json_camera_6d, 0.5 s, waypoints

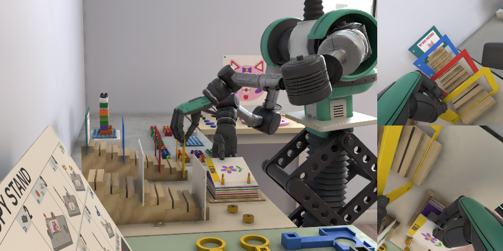R 95 99 1293, 1 41 -91, -15 90 40, 0, tips 15 39 125, 21 53 126, 4 52 125, -13 50 122, -28 49 109. L -17 36 1304, -17 97 16, 98 16 10, 0, tips 15 -40 124, 21 -54 125, 4 -53 124, -12 -51 122, -27 -51 109. Base. Camera 391, 1 -98 -17
{"right": {"position": [0.095, 0.099, 1.293], "rotation": [-0.989, -0.132, -0.067, -0.148, 0.903, 0.404], "gripper": 0.000, "thumb": [0.015, 0.039, 0.125], "index": [0.021, 0.053, 0.126], "middle": [0.004, 0.052, 0.125], "ring": [-0.013, 0.050, 0.122], "little": [-0.028, 0.049, 0.109]}, "left": {"position": [-0.017, 0.036, 1.304], "rotation": [-0.067, -0.174, 0.982, 0.982, 0.161, 0.096], "gripper": 0.000, "thumb": [0.015, -0.040, 0.124], "index": [0.021, -0.054, 0.125], "middle": [0.004, -0.053, 0.124], "ring": [-0.012, -0.051, 0.122], "little": [-0.027, -0.051, 0.109]}, "base": [0.000, 0.000, 0.000]}

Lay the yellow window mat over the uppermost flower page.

{"right": {"position": [0.092, 0.109, 1.307], "rotation": [-0.997, -0.063, -0.048, -0.079, 0.827, 0.557], "gripper": 0.010, "thumb": [0.015, 0.033, 0.125], "index": [0.021, 0.060, 0.126], "middle": [0.004, 0.058, 0.125], "ring": [-0.013, 0.058, 0.122], "little": [-0.029, 0.058, 0.109]}, "left": {"position": [-0.008, -0.042, 1.266], "rotation": [-0.053, -0.211, 0.976, 0.998, -0.040, 0.045], "gripper": 0.000, "thumb": [0.016, -0.054, 0.119], "index": [0.021, -0.045, 0.122], "middle": [0.005, -0.050, 0.124], "ring": [-0.013, -0.047, 0.121], "little": [-0.027, -0.052, 0.109]}, "base": [0.000, 0.000, 0.000]}
